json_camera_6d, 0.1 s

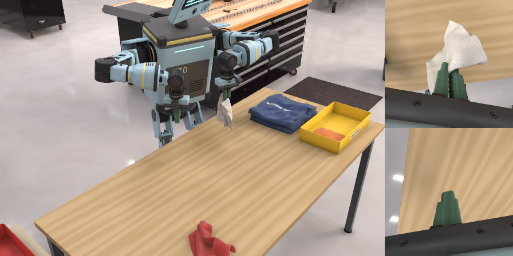R -69 -37 1832, 2 86 52, 98 8 -16, 0. L 168 -137 1945, 3 86 50, -91 23 -35, 4. Base. Camera 1138, -2 -86 -51
{"right": {"position": [-0.069, -0.037, 1.832], "rotation": [0.180, -0.511, 0.840, 0.983, 0.078, -0.163], "gripper": 0.000}, "left": {"position": [0.168, -0.137, 1.945], "rotation": [0.414, 0.449, -0.792, -0.910, 0.230, -0.345], "gripper": 0.004}, "base": [0.000, 0.000, 0.000]}

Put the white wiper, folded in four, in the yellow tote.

{"right": {"position": [-0.070, -0.038, 1.832], "rotation": [0.180, -0.511, 0.840, 0.983, 0.078, -0.164], "gripper": 0.000}, "left": {"position": [0.167, -0.137, 1.945], "rotation": [0.414, 0.449, -0.792, -0.910, 0.230, -0.345], "gripper": 0.006}, "base": [-0.002, 0.031, -0.016]}
